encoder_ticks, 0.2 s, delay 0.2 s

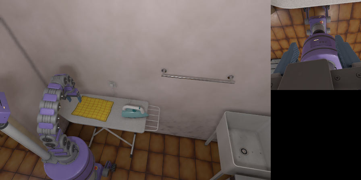R joints -13 1 8 24 -15 29 8, 394 24 1295, -7 -1 -100, 10 -99 0, 77. Torso joints 183. Base. Camera -303 -653 2419, 61 14 -78, 18 -98 -3
1906,2059,2137,2318,1873,2375,2139,77,183,0,0,2048

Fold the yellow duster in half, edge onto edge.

1984,2091,2153,2334,1828,2318,2115,68,183,0,0,2048
